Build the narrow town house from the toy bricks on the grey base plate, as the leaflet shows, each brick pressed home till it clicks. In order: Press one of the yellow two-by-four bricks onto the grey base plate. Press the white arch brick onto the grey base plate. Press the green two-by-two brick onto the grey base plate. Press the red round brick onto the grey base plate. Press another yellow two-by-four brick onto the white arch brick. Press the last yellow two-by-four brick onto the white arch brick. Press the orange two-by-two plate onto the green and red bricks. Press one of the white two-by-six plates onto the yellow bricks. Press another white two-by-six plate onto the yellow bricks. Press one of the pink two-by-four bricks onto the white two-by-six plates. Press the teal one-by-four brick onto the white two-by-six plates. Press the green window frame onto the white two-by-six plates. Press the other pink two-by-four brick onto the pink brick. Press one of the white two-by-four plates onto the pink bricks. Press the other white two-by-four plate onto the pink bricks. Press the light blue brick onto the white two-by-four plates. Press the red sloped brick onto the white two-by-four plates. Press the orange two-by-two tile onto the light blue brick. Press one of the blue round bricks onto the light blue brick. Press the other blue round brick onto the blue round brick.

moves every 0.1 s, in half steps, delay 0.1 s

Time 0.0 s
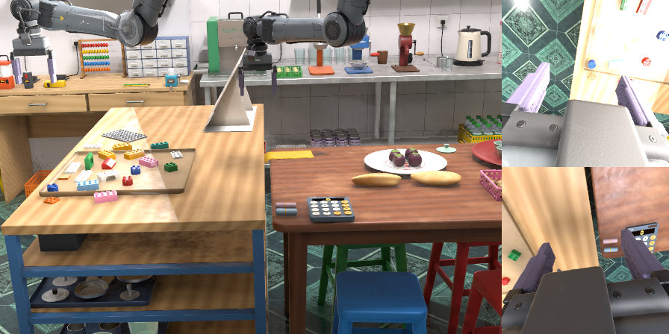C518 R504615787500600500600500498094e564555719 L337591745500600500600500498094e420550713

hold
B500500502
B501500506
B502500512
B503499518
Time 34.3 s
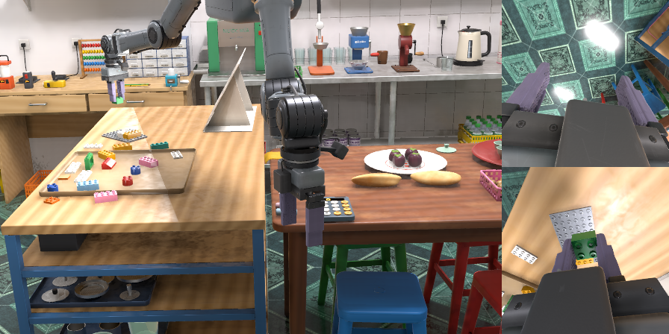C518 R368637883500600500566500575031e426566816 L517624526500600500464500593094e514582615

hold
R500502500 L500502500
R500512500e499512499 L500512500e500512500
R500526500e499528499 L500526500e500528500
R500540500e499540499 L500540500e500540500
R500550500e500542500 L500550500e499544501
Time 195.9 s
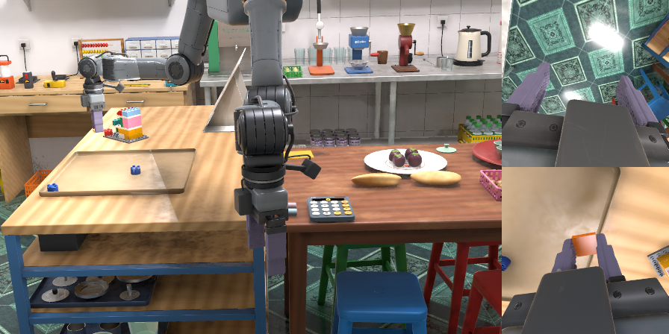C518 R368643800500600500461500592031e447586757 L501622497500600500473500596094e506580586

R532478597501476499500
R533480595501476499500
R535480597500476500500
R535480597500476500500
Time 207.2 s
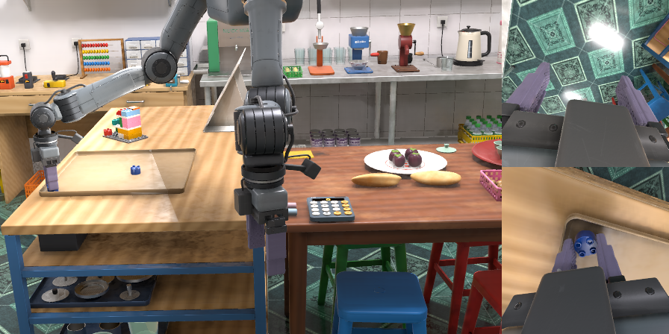C518 R348664714499600501456499590031e431579736 L500622497500600500473500596094e506581586

hold
R500496500
R500484500
R502468504
R506450525499502499500
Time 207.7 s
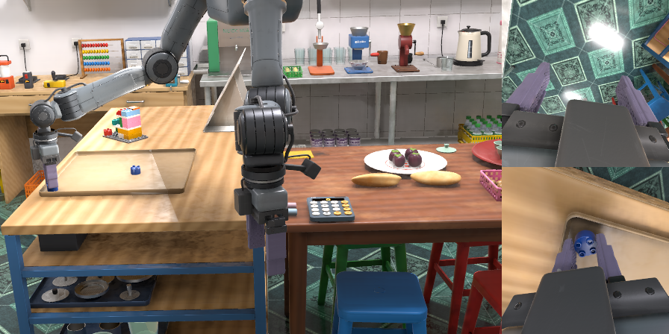C518 R348662714499600501456499590030e431580736 L500622497500600500473500596094e506581586

R513440551499506499500
R519448576500512500500
R523464591500520500500
R526478600501526499500
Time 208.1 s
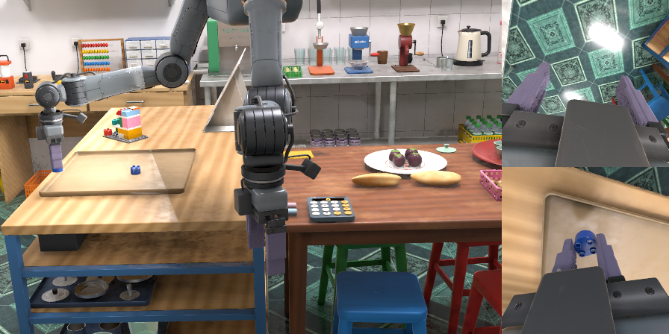C518 R351650727499600500462500593030e439584740 L500622497500600500473500596094e506581586

R525484601501530499500
R525484601500532500500
R525484601500532500500
R525484601501532499500
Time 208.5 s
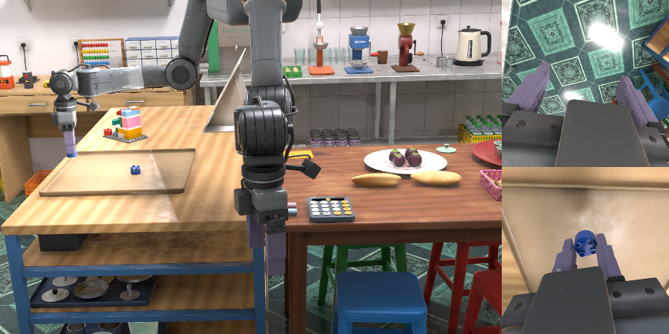C518 R357646749499600500484500599030e447587745 L500622497500600500473500596094e506581586

R525484601501532499500
R524484600500532500500
R525486601501532501500
R526486600501532499500
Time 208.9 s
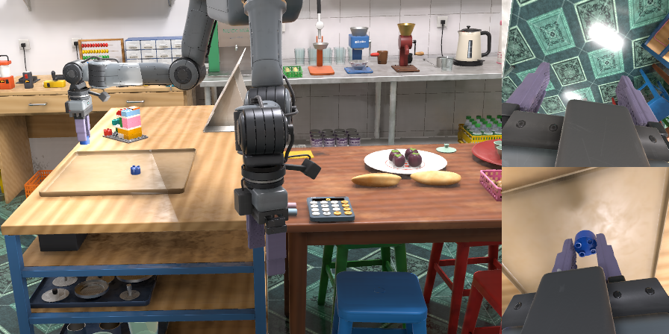C518 R362643771499600500509500600030e450588749 L501622497500600500473500596094e506581586

R525484598501532499500
R522484598500532500500
R525484601500532500500
R525484601500532500500
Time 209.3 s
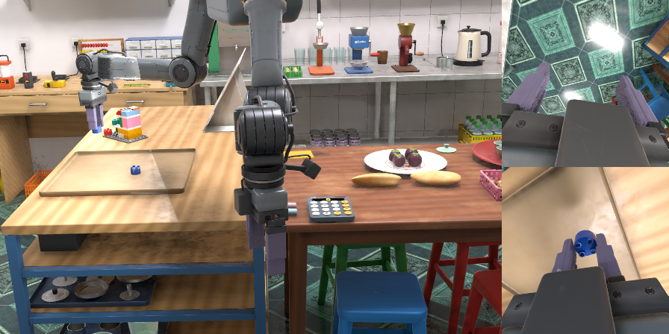C518 R368639794500600500533500594030e450587754 L500622497500600500473500596094e506581586

R524484600503532500500
R525484598501532499500
R526484600500532500500
R525484601500532500500
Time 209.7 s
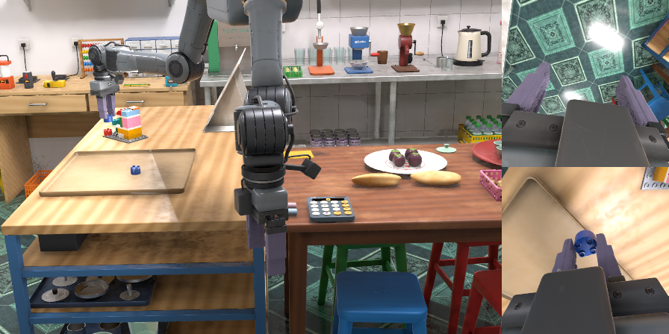C518 R373636816500600500556500583030e447585762 L501622497500600500473500596094e506581586

R524484600501530499500
R524482600503526500500
R525484598501522501500
R523490589500514500500
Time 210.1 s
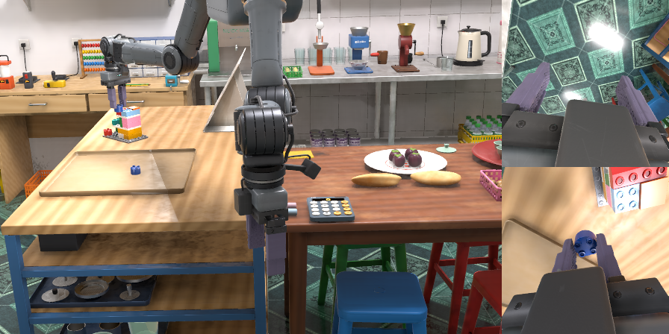C518 R379632838500600500572500569030e443580773 L500622497500600500473500596094e506581586

R519494576500508500500
R513502551
R506510525
R502512507
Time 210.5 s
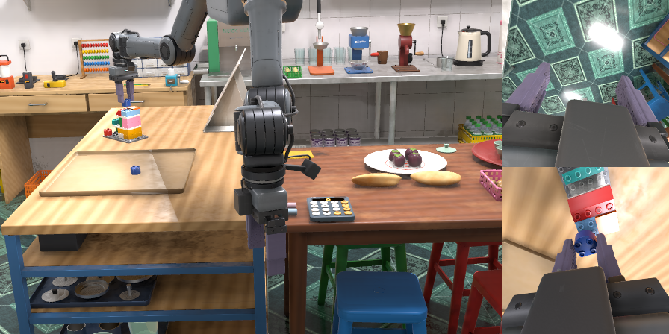C518 R382632852500600500576500565030e440575782 L500622497500600500473500596094e506581586

R501510501
R500506500
hold
hold
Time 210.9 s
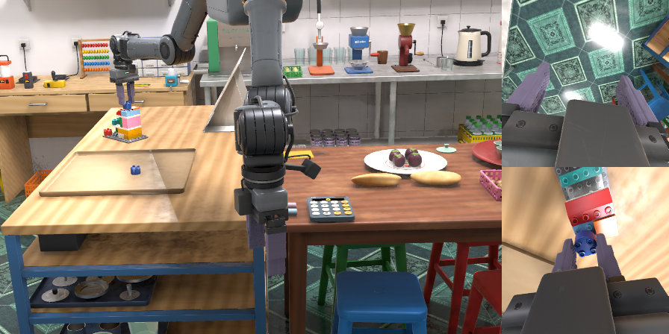C518 R382634853500600500576500565030e440574783 L501622497500600500473500596094e506581586

hold
R497502506501500499500
R495506509501502499500
R496506504501502499500
R500506500
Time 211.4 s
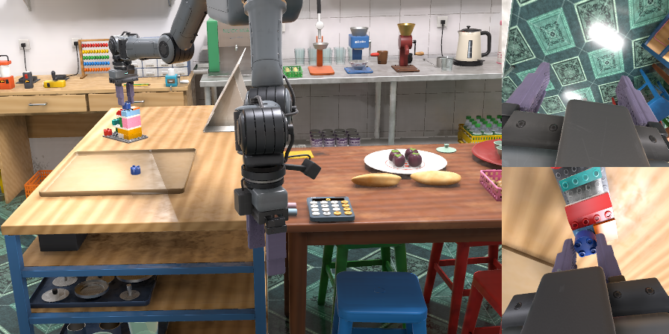C518 R382634854501600501577499564030e439573784 L500622497500600500473500596094e506581586

R501506499
R501504501
R501504501
hold
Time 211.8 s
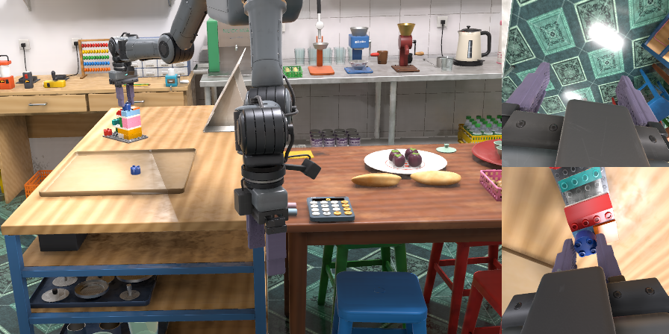C518 R382635854501600501577499564030e439573784 L500622497500600500473500596094e506581586

R500502497
hold
R499502501
R500502503
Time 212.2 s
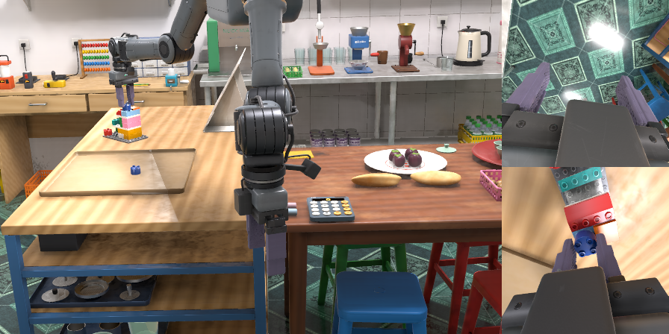C518 R382636854501600501577498564030e439573784 L501622497500600500473500596094e506581586

R503512500
R504522496
R506522494
hold
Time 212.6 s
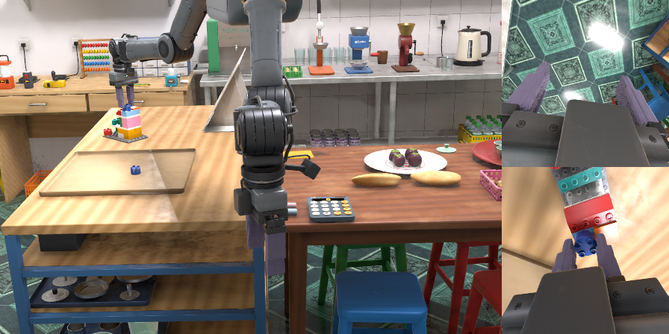C518 R382637854501600501577499564030e439573784 L500622497500600500473500596094e506580586

hold
R503508497
R501500499499500499510
R500500500499500499508
hold
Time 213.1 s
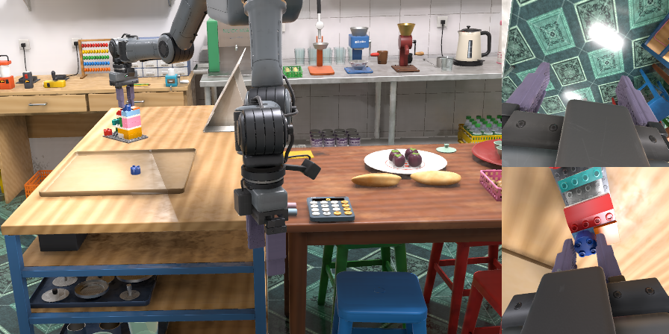C518 R382637854501600501577499564030e439573784 L500622497500600500473500596094e506581586

hold
hold
R500498500
R500496500
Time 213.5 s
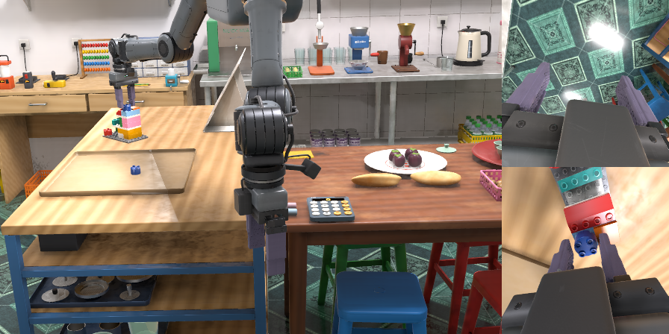C518 R382637854501600501576499564038e438573784 L500622497500600500473500596094e506581586

R501484499
R501470490500500503508
R503470459500498503500
R508484425500494500500
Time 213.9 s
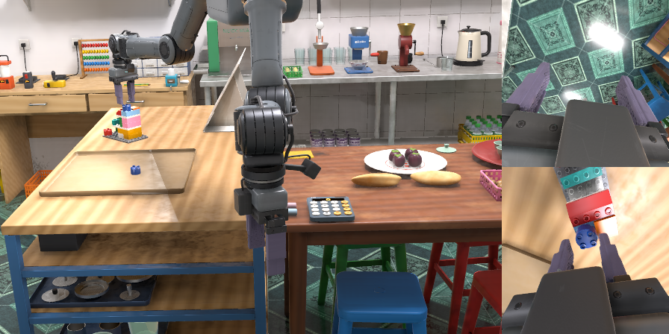C518 R382632852500600501576500564038e439574783 L500622497500600500473500596094e506581586

R509508404499490499500
R510528399499486499500
R512538398500484500500
R512540398500482500500
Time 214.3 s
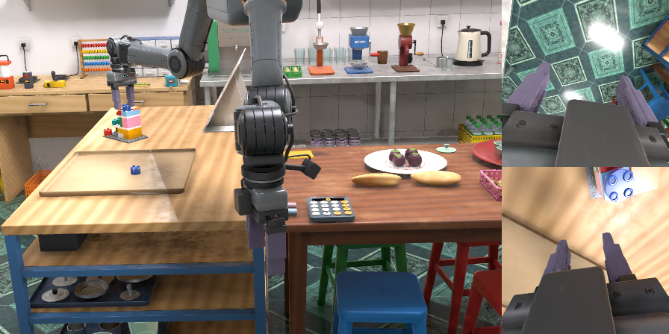C518 R384634832500600501570499571046e448583770 L500622497500600500473500596094e506581586

R512540398499482499500
R513536399499482499500
R520530398499482501500
R524526396499482501500
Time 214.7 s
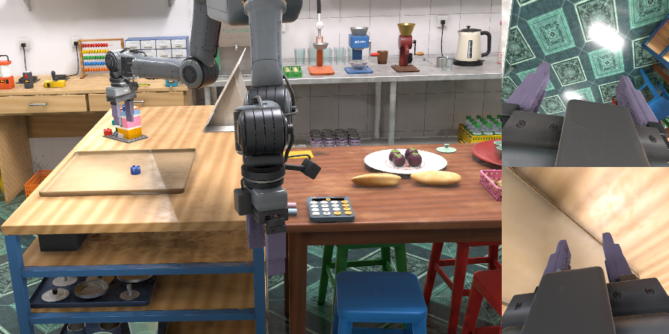C518 R387642809500600501560499580046e458589757 L500622497500600500473500596094e506581586

R527522396500482500500
R527518399500482500500
R530516399499482499500
R532516397499482499500
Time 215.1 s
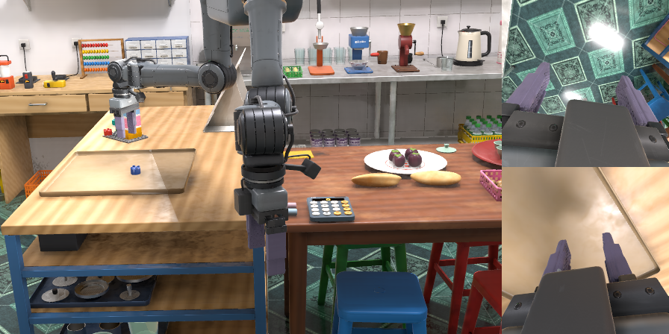C518 R393647786500600501548499587046e473591746 L501622497500600500473500596094e506581586

R532516397500482500500
R533516399500482500500
R530518402497486500500
R526522412497492500500
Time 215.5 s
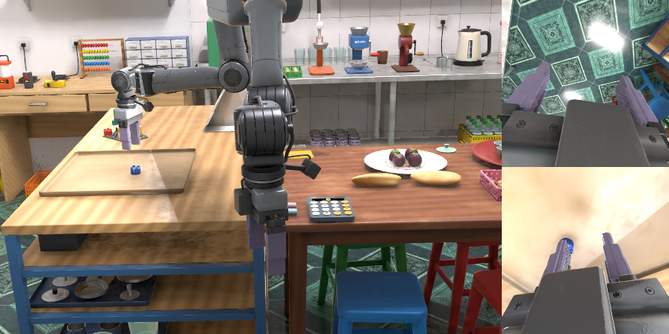C518 R400650763500600501536499593046e487589743 L501622497500600500473500596094e506581586

R517526439
R509528470500498500500
R503518491
hold
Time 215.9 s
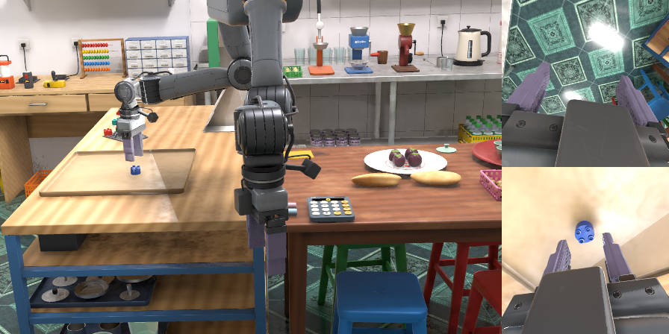C518 R404656752500600501533499594046e493588743 L501622497500600500473500596094e506581586

hold
R499510501500500500494
R500522500
R500534500
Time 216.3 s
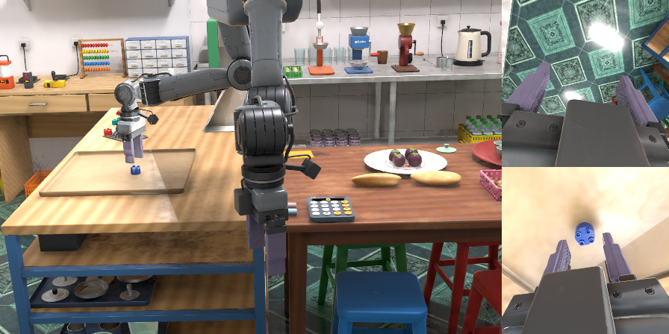C518 R404658752500600501533499594046e493588743 L500622497500600500473500596094e506581586

R500540500
R500534500
R499520499
R499508499
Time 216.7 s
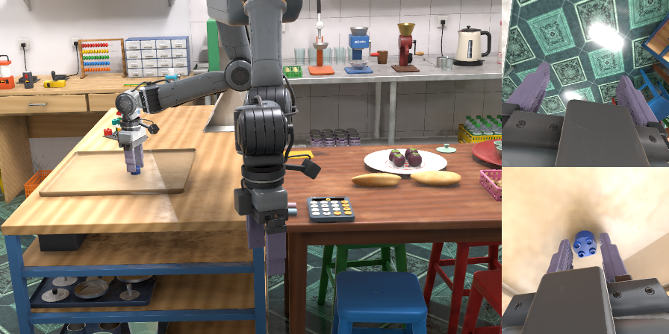C518 R404665752500600501533499594040e491588742 L500622497500600500473500596094e506581586

R500502500
hold
R500500500500498500460
hold
R500500500
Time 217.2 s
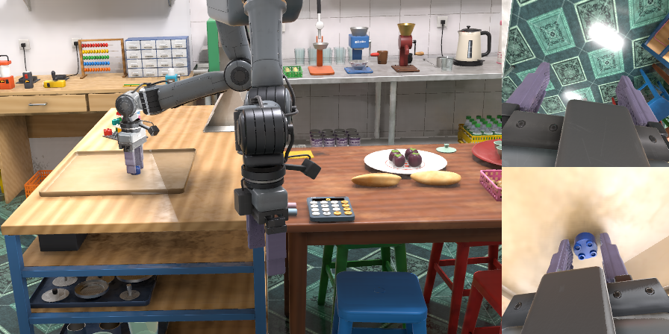C518 R403666752500600501533499595040e491588742 L500622497500600500473500596094e506581586

hold
hold
hold
R499492504
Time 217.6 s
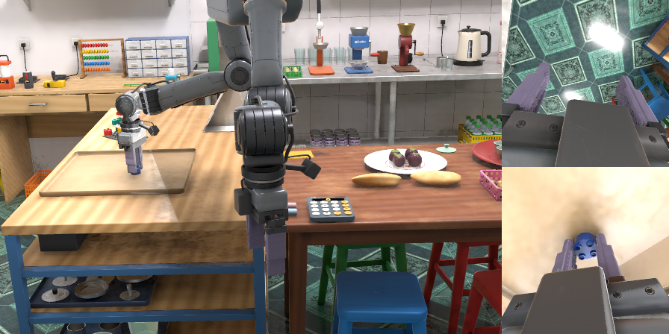C518 R403666752500600501533499595030e491588742 L500622497500600500473500596094e506581586

R497480511
R489470534500502500500
R479466568500504500500
R471466591500508500500
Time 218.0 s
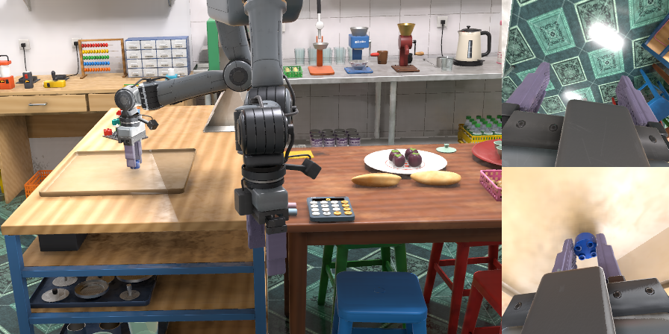C518 R402661758500600501533499594030e490589742 L501622497500600500473500596094e506581586

R468472600500514500500
R468476603500516500500
R467478604500518500500
R469478605501518499500
